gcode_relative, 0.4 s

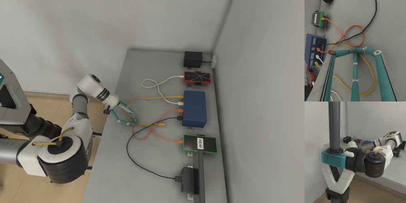R 577 -10 17, 60 -30 -74, -67 33 -67, 0, tips 0 -4 200, 6 3 199, -5 4 200. Base. Camera 685 -376 781, -2 54 -84, 100 -2 -3

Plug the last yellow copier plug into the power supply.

G91 G1 X0.1 Y0.0 Z-1.5 A0.0 B0.0 C0.0 S7.5
M100 (thumb) 0.0 7.4 -3.1
M100 (index) -9.3 -4.5 -3.7
M100 (middle) 8.9 -5.9 -4.1
